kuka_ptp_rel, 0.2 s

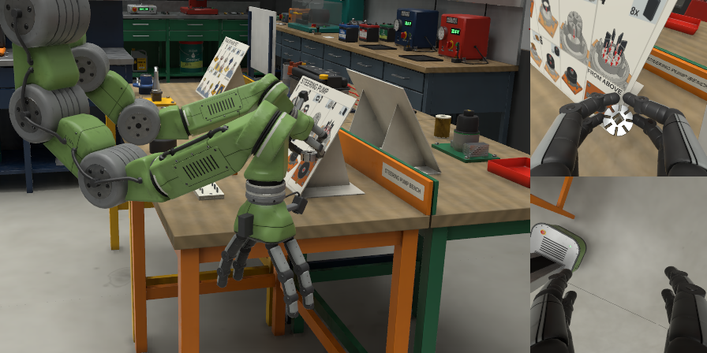R joints 46 0 45 73 108 162 121, 385 -507 105, 1 0 -100, 52 -86 1, 126, tips 18 -74 147, 18 74 147, -18 74 147, -18 -74 147. L joints -11 30 1 78 119 87 -70, 733 215 143, 62 45 -65, 59 -81 1, 3, tips 18 13 142, 18 -6 140, -18 -28 146, -18 28 146. Torso joints 803. Base. Camera 73 -1491 589, 29 92 -28, 96 -29 2

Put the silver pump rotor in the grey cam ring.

R: PTP_REL {A1 0.05, A2 0.16, A3 -0.18, A4 -0.03, A5 0.11, A6 -0.09, A7 0.04}
L: PTP_REL {A1 3.78, A2 -4.76, A3 1.88, A4 5.37, A5 0.67, A6 1.63, A7 -3.34}
L: GRIP(3.8)
L: SET_middle({middle_x 0.0, middle_y 1.0, middle_z -0.5})
